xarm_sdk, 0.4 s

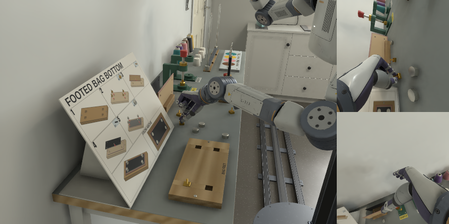R 544 -362 459, 49 66 -57, 75 -65 -11, 96, tips 15 -12 123, 21 106 124, 4 106 125, -13 107 122, -28 104 102. L 578 59 24, 55 6 -83, -24 97 -9, 0, tips 15 -37 124, 16 -53 126, 6 -43 72, -10 -40 64, -21 -39 58. Base. Camera 576 1036 515, 5 -90 -43, -100 -6 2
right.set_servo_cartesian([544.0, -362.0, 458.7, -169.5, -54.3, 40.2])
right.set_gripper_position(850)
right.move_thumb(14.9, -12.0, 123.1)
right.move_index(21.1, 105.6, 124.2)
right.move_middle(3.9, 106.3, 125.3)
right.move_ring(-12.6, 106.7, 121.6)
right.move_little(-28.1, 104.4, 102.2)
left.set_servo_cartesian([577.8, 59.4, 24.5, -173.8, 33.4, -162.9])
left.set_gripper_position(0)
left.move_thumb(15.0, -36.8, 124.3)
left.move_index(16.4, -53.4, 125.9)
left.move_middle(6.4, -43.4, 72.2)
left.move_ring(-9.8, -40.1, 64.2)
left.move_little(-21.0, -39.1, 57.7)
base.move(0.0, 0.0, 0.0)

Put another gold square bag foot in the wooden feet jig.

right.set_servo_cartesian([544.1, -361.7, 458.8, -169.5, -54.3, 40.3])
left.set_servo_cartesian([574.3, 76.5, 51.0, -173.9, 33.3, -164.0])
left.move_thumb(15.2, -39.3, 123.6)
left.move_index(16.8, -50.9, 125.2)
left.move_middle(6.3, -43.4, 71.8)
left.move_ring(-9.9, -40.2, 64.0)
left.move_little(-20.6, -39.1, 57.3)
